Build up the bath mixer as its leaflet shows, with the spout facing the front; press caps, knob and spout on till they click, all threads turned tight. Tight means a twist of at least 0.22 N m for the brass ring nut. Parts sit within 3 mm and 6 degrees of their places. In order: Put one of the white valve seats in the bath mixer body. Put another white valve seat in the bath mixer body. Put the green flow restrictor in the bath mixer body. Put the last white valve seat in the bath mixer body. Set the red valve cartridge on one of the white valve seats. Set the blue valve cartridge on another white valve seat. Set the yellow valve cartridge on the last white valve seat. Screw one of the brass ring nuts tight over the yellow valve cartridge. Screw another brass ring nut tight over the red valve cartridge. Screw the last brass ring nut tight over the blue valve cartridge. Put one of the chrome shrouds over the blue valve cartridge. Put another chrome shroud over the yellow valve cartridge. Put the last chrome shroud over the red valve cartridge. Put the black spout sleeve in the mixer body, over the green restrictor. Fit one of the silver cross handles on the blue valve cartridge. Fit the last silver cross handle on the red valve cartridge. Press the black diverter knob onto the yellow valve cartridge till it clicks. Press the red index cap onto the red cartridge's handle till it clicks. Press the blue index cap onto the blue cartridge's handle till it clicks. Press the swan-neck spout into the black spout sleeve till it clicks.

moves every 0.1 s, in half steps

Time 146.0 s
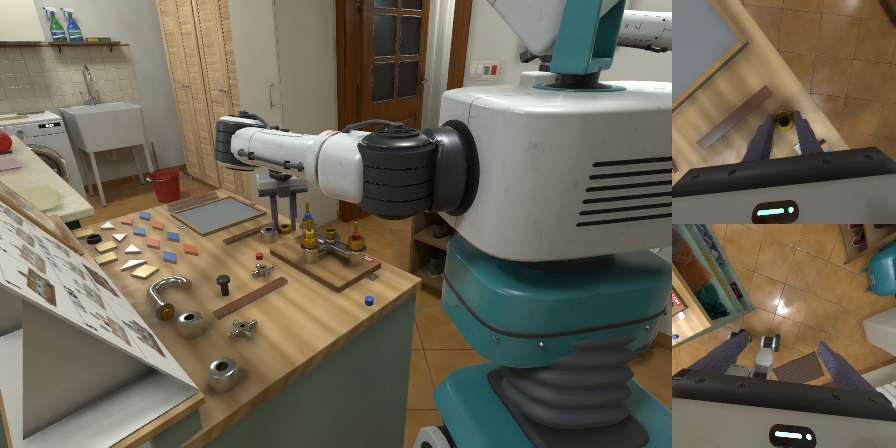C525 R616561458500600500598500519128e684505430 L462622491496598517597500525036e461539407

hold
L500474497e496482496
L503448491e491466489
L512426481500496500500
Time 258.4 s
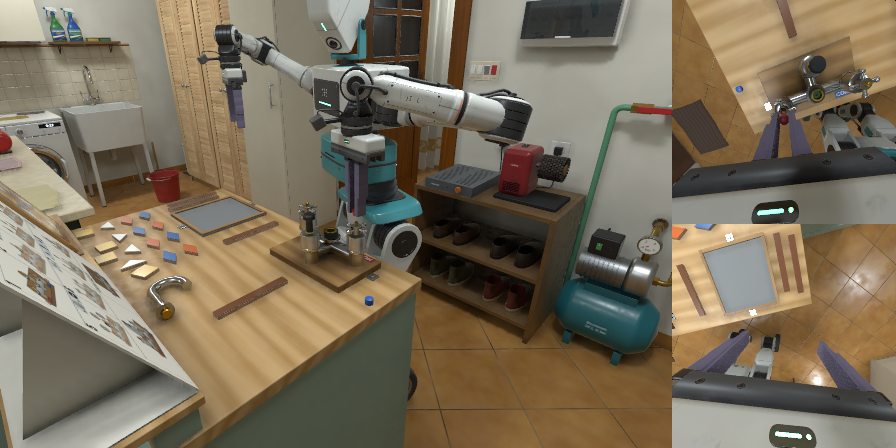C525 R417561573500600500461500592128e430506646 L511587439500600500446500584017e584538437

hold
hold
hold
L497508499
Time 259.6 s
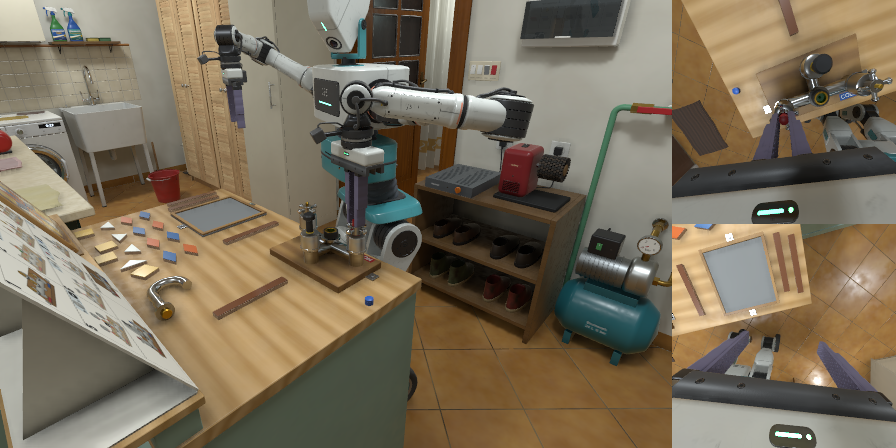C525 R417561573500600500461500592128e430506646 L511593438500600499446501584017e585537438

L500504500
L500496500
hold
hold
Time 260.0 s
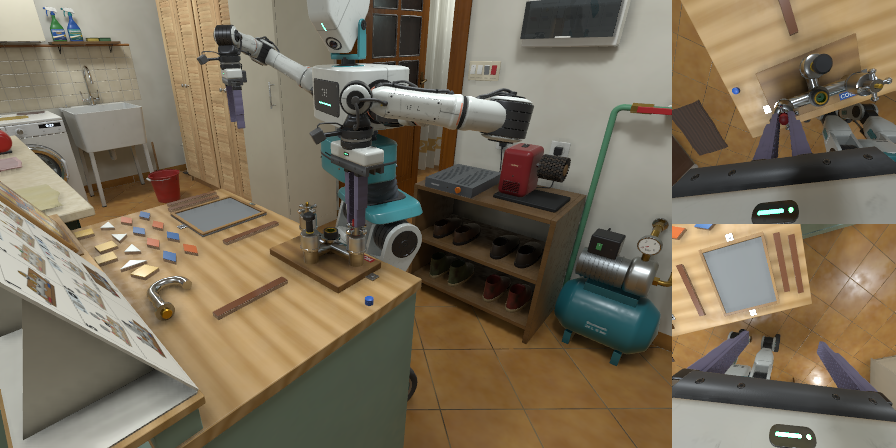C525 R417561573500600500461500592128e430506646 L511593438500600500446500584017e585537438

hold
hold
L500494500500500500513
hold
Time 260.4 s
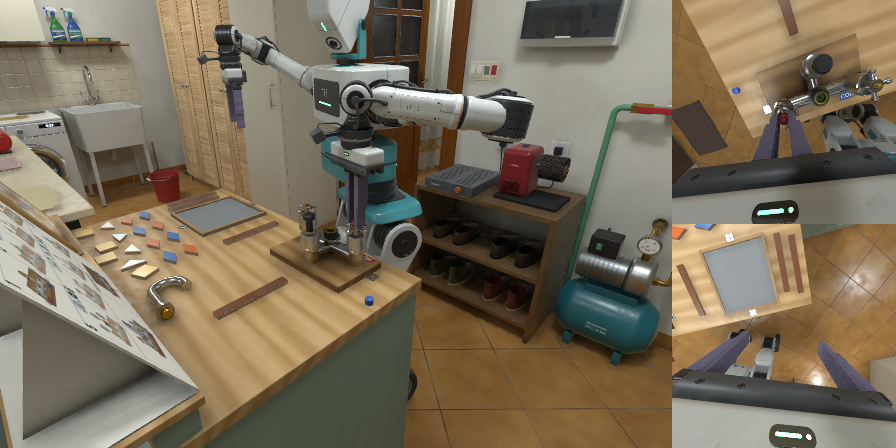C525 R417561573500600500461500592128e430506646 L511593438500600500446500584017e585537438

hold
hold
hold
L500500500
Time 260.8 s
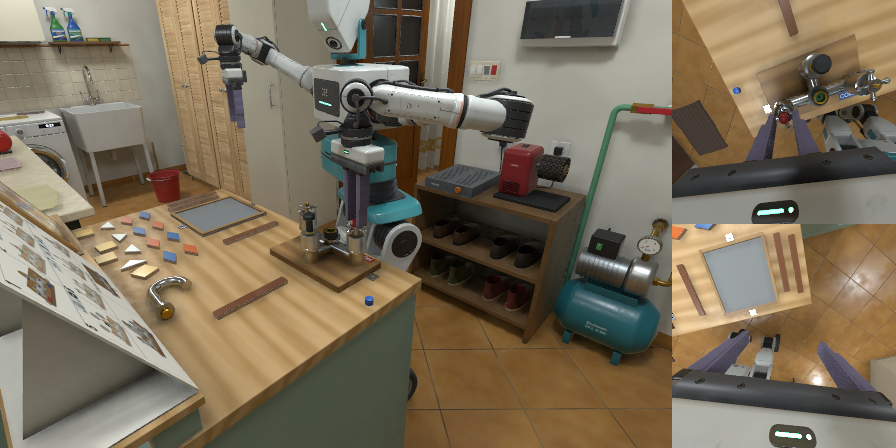C525 R417561573500600500461500592128e430505646 L511592438500600500446500584030e585537438

hold
hold
hold
L501472497
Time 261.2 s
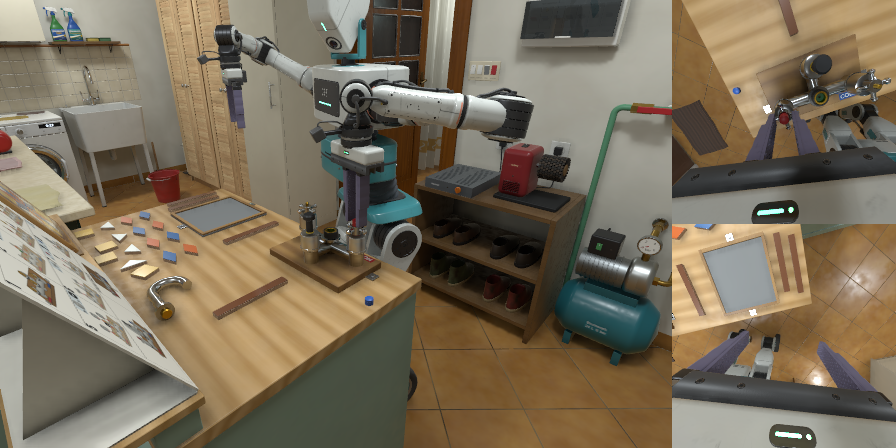C525 R417561573500600500461500592128e430506646 L511592438500600500446500584030e585537438

L503452486500500500506
L508478454
Re500498500 L511520420e509504506
L516542405e508504504
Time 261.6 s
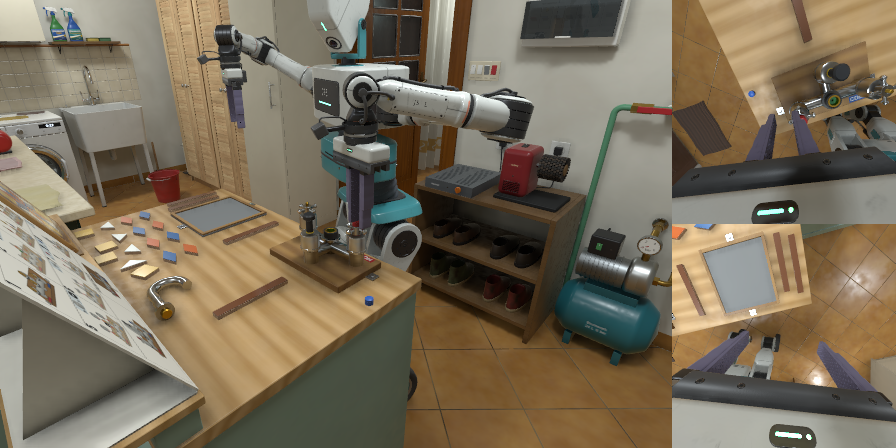C525 R417561573500600500461500592128e430505646 L513590426500600500446500584035e585537438

L515548403e506500501
L515554408e499498498
L512558417e494498494
L508566444e496500493
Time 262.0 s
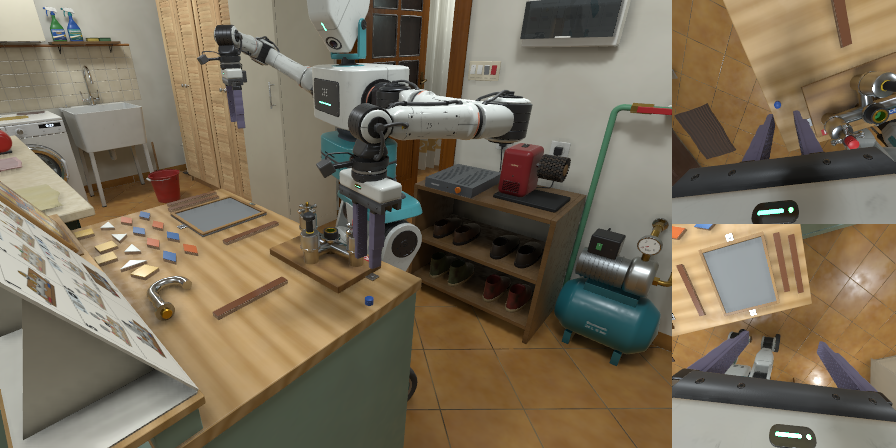C525 R417561573500600500461500592128e430505646 L516602407500600501446499584036e585537437

L504572471
L502568489
L501558497
L499536498
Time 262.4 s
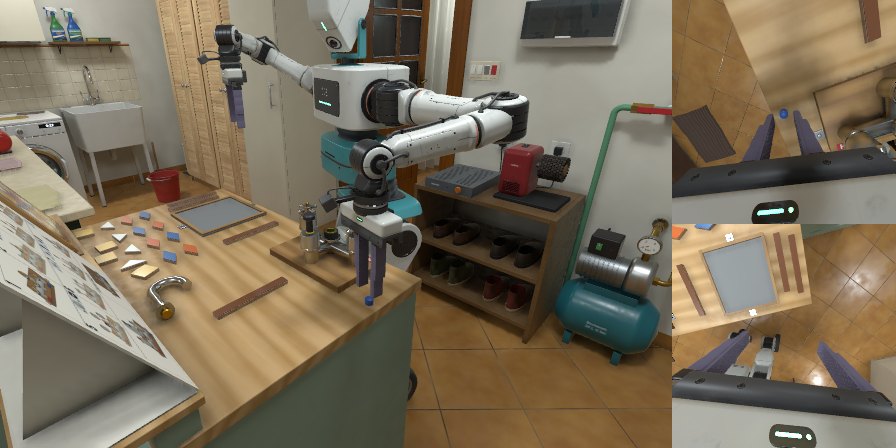C525 R417561573500600500461500592128e430505646 L516616405501600500446500584036e583537436

L500516500
L500504500
hold
hold
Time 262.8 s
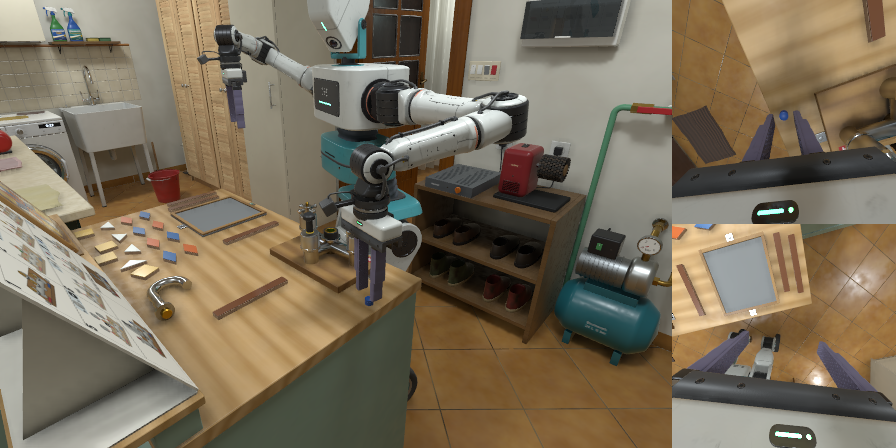C525 R417561573500600500461500592128e430505646 L516617405500600500446500584036e583537436

L500520500
L500538500500500500474
L500528500
L500508500
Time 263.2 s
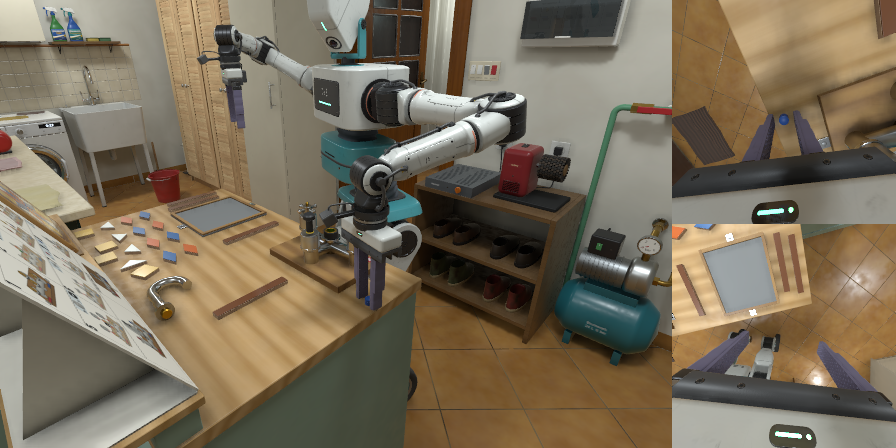C525 R417561573500600500461500592128e430505646 L516622405500600500446500584036e582536436

hold
hold
hold
hold
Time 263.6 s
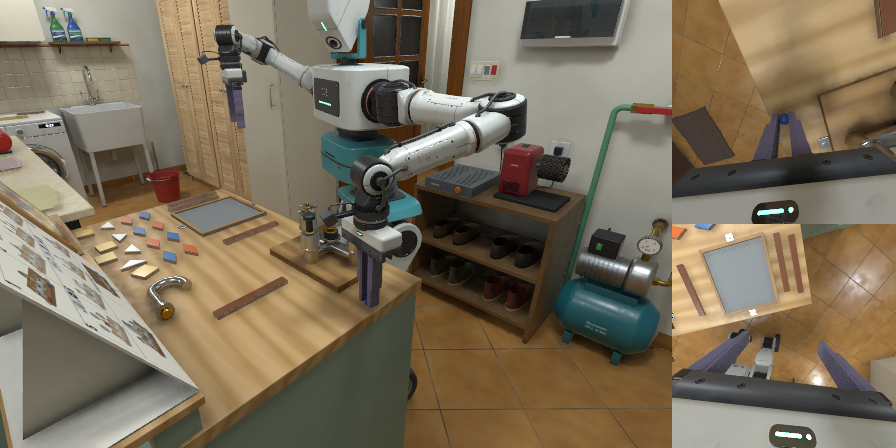C525 R417561573500600500461500592128e430505646 L516622405500600500446500584017e582536436

hold
L500474500
L500446500
L500422500
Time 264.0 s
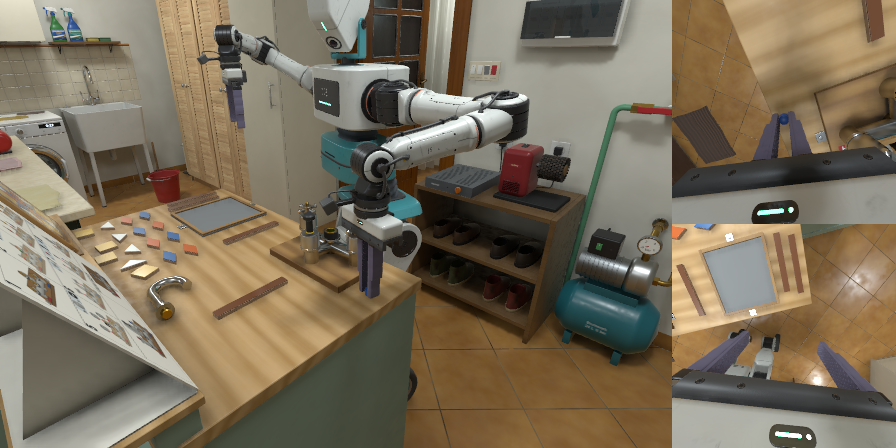C525 R417561573500600500461500592128e430505646 L516614405500600499446501584017e584536437

L498410504e506508501
L491408516
L482414531
L471432553
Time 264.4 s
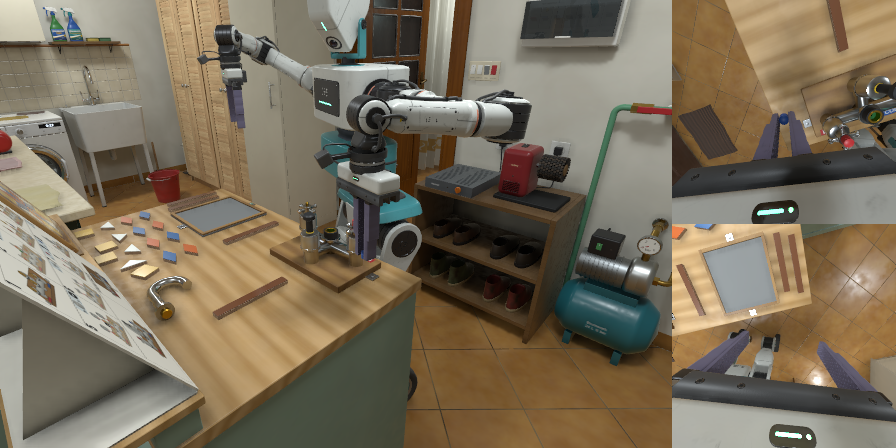C525 R417561573500600500461500592128e430505646 L514595410500600499446501584017e584537437

L460454573
L454474582
L450486587
L451490588
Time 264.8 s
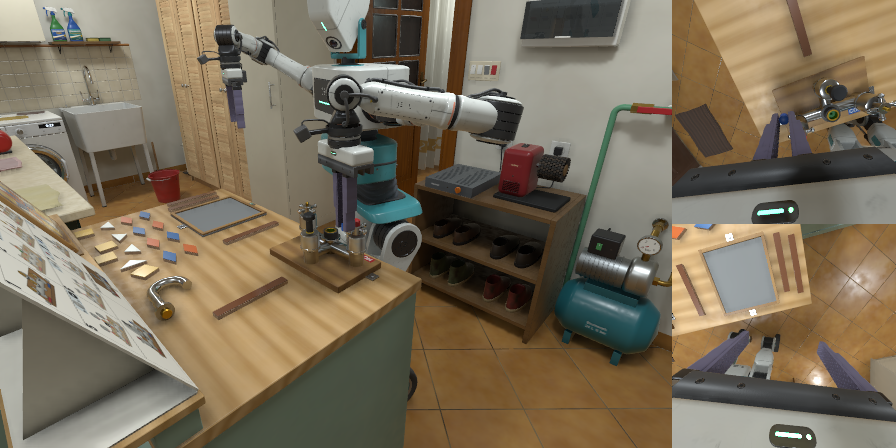C525 R417561573500600500461500592128e430505646 L504589428500600499446501584017e578537433

L452490590
L453492587
L453492587
L451490588
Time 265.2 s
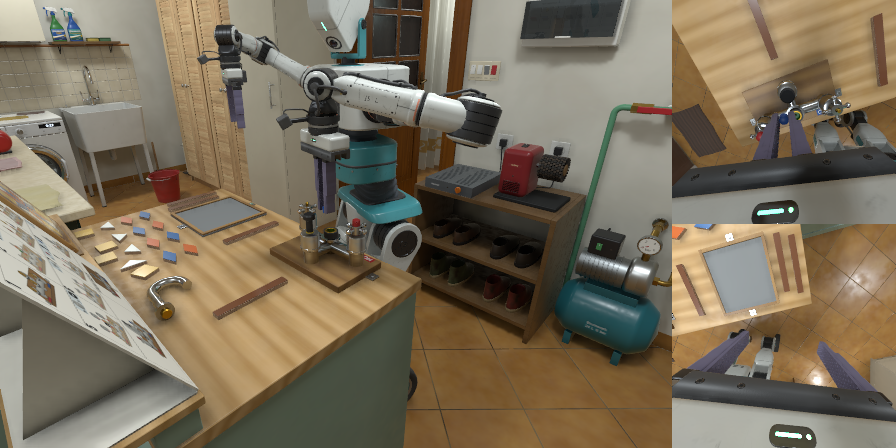C525 R417561573500600500461500592128e430505646 L495587445501600499446501584017e565536427

L451490588
L453490587e408488482
L455492581e412482487
L466500561e431490494
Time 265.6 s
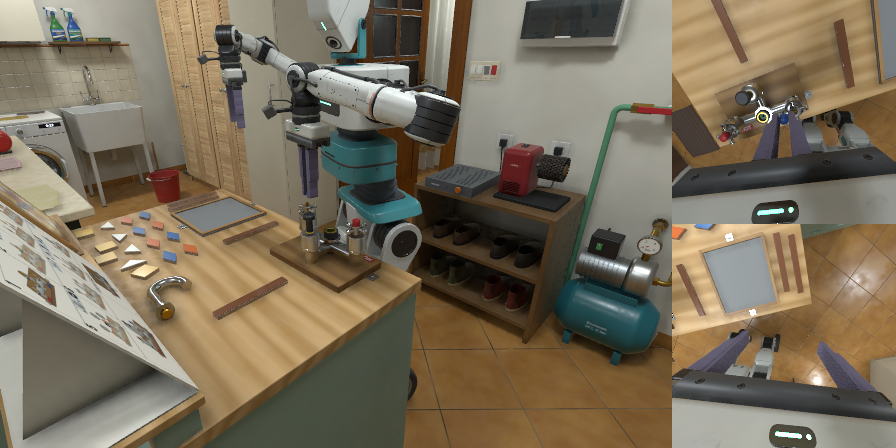C525 R417561573500600500461500592128e430505646 L484585463500600499446501584017e545534423

L478510539
L489512519
L496510505
hold
